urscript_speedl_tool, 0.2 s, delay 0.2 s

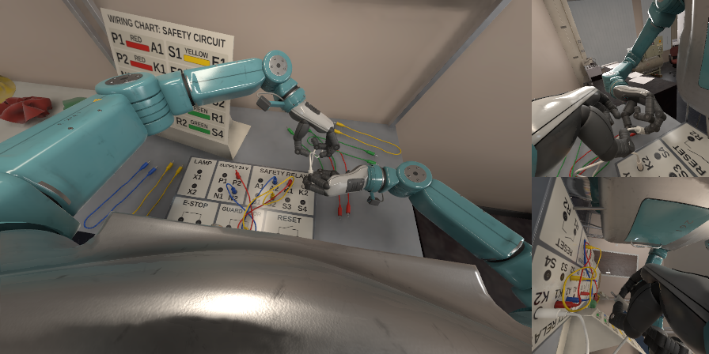R 112 428 217, -67 46 58, -74 -38 -56, 1, tips 18 35 106, 19 57 108, 6 45 63. L 125 389 247, 6 84 -54, -95 21 22, 12, tips 17 -28 106, 18 -66 108, 6 -44 75. Base. Camera 1425, 0 90 44, 100 0 0

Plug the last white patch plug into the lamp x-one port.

speedl(in_tool([0.000, 0.000, 0.000, 0.00, 0.00, 0.00]), a=5) # right
rq_move(255) # right
set_thumb([0.000, 0.000, 0.000]) # right
set_index([0.000, 0.000, 0.000]) # right
set_middle([0.000, 0.000, 0.000]) # right
speedl(in_tool([0.015, 0.013, 0.062, 0.14, 0.08, -0.02]), a=5) # left
rq_move(223) # left
set_thumb([0.000, 0.000, 0.000]) # left
set_index([0.000, 0.000, 0.000]) # left
set_middle([0.000, 0.000, 0.000]) # left
set_base([0.000, 0.000, 0.00])
